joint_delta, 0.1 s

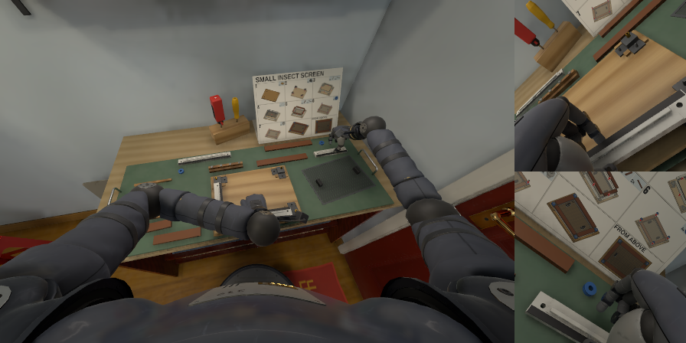R joints 41 36 -30 66 48 -57 -4, 671 -350 874, 0 0 -100, 98 19 0, 21, tips 15 22 124, 15 73 126, 6 43 74, -10 40 66, -21 39 59. L joints 50 14 -96 123 14 -115 106, 341 -4 882, 0 4 -100, -99 -17 0, 14, tips 15 -26 124, 15 -66 125, 7 -45 63, -10 -43 56, -22 -41 51. Torso joints 755. Base. Head 0 55. Camera 122 -1 1455, 57 0 -82, 0 -100 0

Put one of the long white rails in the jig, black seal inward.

R499500500501500500501501t500500500i500500500m500500500r500500500l501499499 L517496479495518503532486t501490497i502511497m500500500r500500500l501500500 B500500500
